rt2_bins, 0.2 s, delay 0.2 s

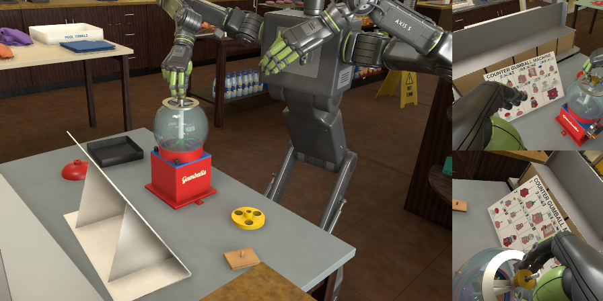R 433 -199 342, 0 1 -100, 93 37 0, 20, tips 14 30 124, 24 65 125, 5 66 125, -10 42 56, -22 41 52. L 416 127 489, -22 -46 -86, -90 43 0, 96, tips 15 12 123, 21 -106 124, 4 -106 125, -13 -107 122, -28 -104 102. Base. Camera 1319 616 722, -73 -53 -43, -60 80 5

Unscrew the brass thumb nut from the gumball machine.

0 128 127 128 127 127 188 239 129 128 128 128 128 128 128 128 128 128 128 128 128 128 128 128 128 128 128 128 128 0 128 128 128 128 128 128 128 128 128 128 128 128 128 128 128 128 128 128
